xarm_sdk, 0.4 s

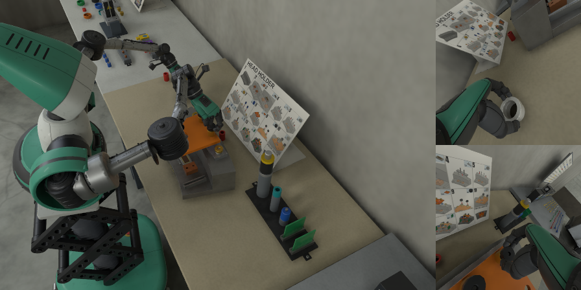R 517 54 223, 1 0 -100, 60 -80 0, 24, tips 14 28 123, 23 65 125, 6 70 125, -11 43 56, -22 42 51. L 485 502 36, 0 0 -100, -65 76 0, 50, tips 15 -15 124, 24 -79 125, 6 -80 125, -10 -43 56, -22 -42 51. Base. Camera 276 -881 1168, 18 65 -74, 96 -28 -1
right.set_servo_cartesian([516.9, 54.2, 223.0, 179.8, -0.7, 37.1])
right.set_gripper_position(214)
right.move_thumb(13.8, 28.0, 123.5)
right.move_index(23.4, 64.9, 124.6)
right.move_middle(6.3, 69.6, 124.6)
right.move_ring(-10.5, 43.0, 56.0)
right.move_little(-22.1, 42.1, 50.9)
left.set_servo_cartesian([484.9, 501.7, 36.0, -179.9, 0.2, -139.7])
left.set_gripper_position(440)
left.move_thumb(15.3, -14.7, 124.3)
left.move_index(23.6, -78.9, 125.3)
left.move_middle(6.0, -79.9, 125.3)
left.move_ring(-9.8, -43.5, 55.6)
left.move_little(-22.1, -41.7, 50.9)
base.move(0.0, 0.0, 0.0)

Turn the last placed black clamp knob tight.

right.set_servo_cartesian([516.3, 51.5, 223.6, 180.1, -0.8, 18.5])
right.set_gripper_position(81)
right.move_thumb(19.8, 56.0, 113.5)
right.move_index(21.2, 53.7, 120.7)
right.move_middle(6.0, 56.1, 119.8)
right.move_ring(-10.8, 43.3, 55.9)
right.move_little(-21.3, 41.3, 51.7)
left.set_servo_cartesian([484.3, 501.0, 36.1, -179.9, 0.2, -139.7])
left.set_gripper_position(309)
left.move_thumb(18.4, -50.0, 114.3)
left.move_index(21.5, -60.0, 121.3)
left.move_middle(5.9, -62.2, 121.0)
left.move_ring(-9.9, -43.7, 55.4)
left.move_little(-21.7, -41.7, 50.9)
base.move(0.0, -0.1, 0.0)
